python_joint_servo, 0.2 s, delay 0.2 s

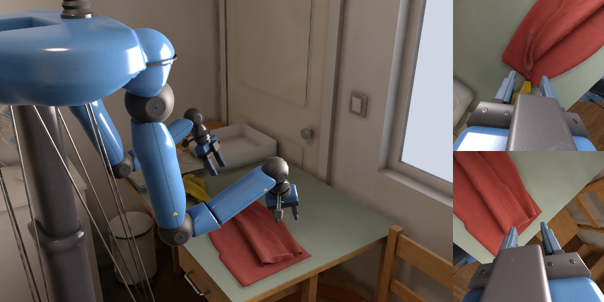R joints 18 0 116 14 -96 -63, 491 -291 183, 39 12 -91, 71 -67 21, 49. L joints -7 11 105 13 -98 -64, 545 111 190, 27 -26 -93, -94 -29 -19, 52. Torso joints 777. Base. Camera -427 -1080 949, 59 69 -41, 75 -66 -2
right.servo_j([0.307, 0.005, 2.029, 0.239, -1.680, -1.095])
right.gripper.move(0.049)
left.servo_j([-0.114, 0.191, 1.831, 0.235, -1.707, -1.120])
left.gripper.move(0.052)
torso.move(0.777)
base.move(0.000, 0.000, 0.000)

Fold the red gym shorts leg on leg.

right.servo_j([0.252, 0.092, 1.868, 0.159, -1.751, -1.238])
right.gripper.move(0.050)
left.servo_j([-0.132, 0.233, 1.700, 0.164, -1.753, -1.300])
left.gripper.move(0.048)
